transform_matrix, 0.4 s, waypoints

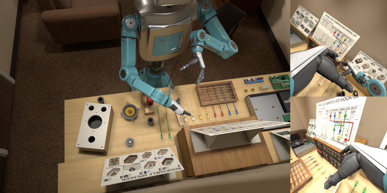R 583 -38 1109, -18 65 -74, 97 26 -1, 72, tips 15 -12 123, 16 105 124, 6 44 74. L 464 -3 1281, 47 -78 -42, -77 -59 24, 96, tips 15 12 123, 21 -106 124, 4 -106 125. Base. Camera 890 -421 2238, -36 14 -92, 28 96 4
right matrix: -0.186 0.966 -0.179 0.583 0.713 0.258 0.652 -0.038 0.676 -0.006 -0.737 1.109; gripper: 0.072; thumb: 0.015 -0.012 0.123; index: 0.016 0.105 0.124; middle: 0.006 0.044 0.074
left matrix: 0.435 -0.770 0.468 0.464 -0.212 -0.592 -0.778 -0.003 0.875 0.239 -0.420 1.281; gripper: 0.096; thumb: 0.015 0.012 0.123; index: 0.021 -0.106 0.124; middle: 0.004 -0.106 0.125
base: 0.000 0.000 0.000

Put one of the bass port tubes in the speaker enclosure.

right matrix: -0.186 0.966 -0.178 0.583 0.710 0.258 0.655 -0.041 0.679 -0.005 -0.734 1.109; index: 0.016 0.106 0.124
left matrix: 0.434 -0.770 0.467 0.464 -0.215 -0.592 -0.777 -0.007 0.875 0.237 -0.423 1.281
base: 0.000 -0.079 -0.072
